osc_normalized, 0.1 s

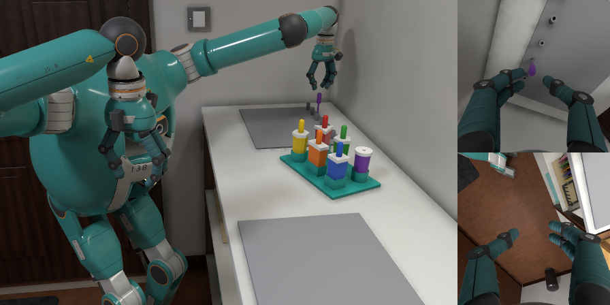R 401 -273 1068, 0 0 -100, 95 31 0, 48, tips 0 -33 145, 12 32 147, -12 33 146. L 331 663 994, 0 -1 -100, -40 -92 1, 29, tips 0 23 145, 12 -23 146, -12 -23 147. Base. Camera 922 -712 1434, -53 73 -44, 81 59 1

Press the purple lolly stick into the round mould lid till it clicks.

[0.000, 0.000, 0.000, 0.000, 0.000, 0.000, 0.23, 0.000, 0.000, 0.000, 0.000, 0.000, 0.000, 0.000, 0.000, 0.000, 0.000, 0.000, 0.000, 0.000, 0.000, 0.000, 0.53, 0.000, 0.000, 0.000, 0.000, 0.000, 0.000, 0.000, 0.000, 0.000, 0.000, 0.000, 0.000]
